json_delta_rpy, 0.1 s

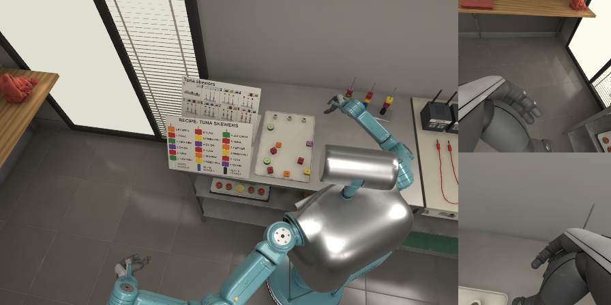R 569 -382 149, 42 34 -84, 61 -79 -1, 32, tips 15 14 124, 15 79 125, 7 43 74. L 218 684 340, 37 -64 -67, -52 -74 42, 36, tips 15 -21 125, 21 -72 126, 4 -72 125. Base. Camera -176 470 1433, 49 -19 -85, -45 -89 -6

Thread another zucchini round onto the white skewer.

{"right": {"position": {"x": 6.8, "y": 22.2, "z": -6.9}, "rotation": {"roll": -0.2, "pitch": 0.4, "yaw": 0.0}}}
